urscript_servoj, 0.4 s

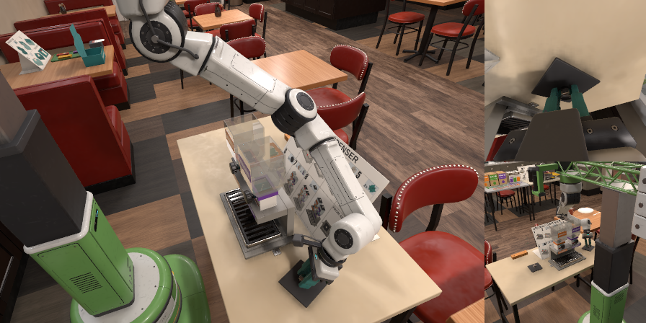R joints 14 55 110 55 -91 -70 -50, 536 -351 792, -40 15 -91, -35 -93 0, 25. Torso joints 593. Base. Camera 313 -696 1549, 18 75 -63, 95 -30 -9
servoj([0.2384, 0.9580, 1.9221, 0.9602, -1.5940, -1.2250, -0.8789])
rq_move(187)
set_torso([0.593])
set_base([0.000, 0.000, 0.0000])

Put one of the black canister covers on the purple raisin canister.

servoj([0.2060, 0.9903, 1.9322, 1.0370, -1.5940, -1.2408, -0.9259])
rq_move(218)
